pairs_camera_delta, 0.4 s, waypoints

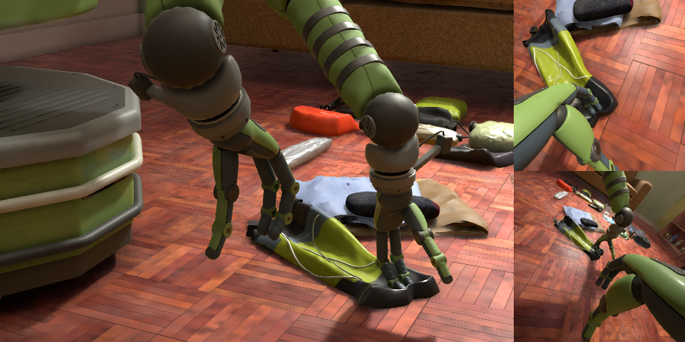R -18 74 968, -3 96 29, 66 -20 72, 77, tips 15 -4 144, 23 88 144, 6 88 144. L 248 161 1264, 37 91 -15, 34 -29 -90, 96, tips 15 14 145, 23 -98 144, 6 -96 142. Camera 552, 3 -96 -29

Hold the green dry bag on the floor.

R: position x=+0 y=-1 z=+0 rotation rx=-0.1 ry=+0.0 rz=+0.1 grip=-1 thumb thumb_x=+0 thumb_y=-2 thumb_z=-1 index index_x=+0 index_y=+0 index_z=+0 middle middle_x=+0 middle_y=+0 middle_z=+0 | L: position x=-5 y=+6 z=+4 rotation rx=-1.7 ry=+0.5 rz=-0.1 grip=+20 thumb thumb_x=+0 thumb_y=+0 thumb_z=+0 index index_x=+0 index_y=-15 index_z=-2 middle middle_x=-1 middle_y=-24 middle_z=+1
